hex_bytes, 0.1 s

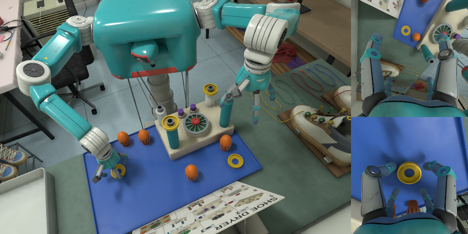R -314 787 354, 0 100 0, -55 0 83, 75, tips 0 -44 123, 44 0 123, 0 44 123, -44 0 123. L 163 486 411, 0 100 0, -100 0 -8, 126, tips 0 73 123, 73 0 123, 0 -73 123, -73 0 123. Base. Camera 1631, -7 80 60, 100 9 0

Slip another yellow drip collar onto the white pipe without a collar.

7FC80685B7FF7FF80E7A280081C8007E88008008007E7800816800800800800800800800800000800800800800800800800800800800800800800800800
